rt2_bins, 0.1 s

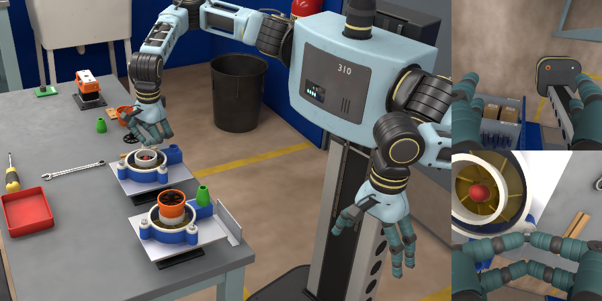R 416 -327 942, 0 0 -100, 19 -98 0, 4, tips 19 -10 109, 19 10 108, -19 6 108, -19 -6 107. L 372 333 1046, 0 0 -100, 0 -100 0, 112, tips 19 66 131, 19 -66 131, -19 -66 131, -19 66 131. Base. Camera 1029 685 1682, -55 -64 -54, -77 64 3

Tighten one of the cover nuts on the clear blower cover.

0 129 130 128 128 128 95 255 128 128 128 128 128 128 128 128 128 128 128 128 128 128 128 128 128 128 0 128 128 128 128 128 128 128 128 128 128 128 128 128 128 128
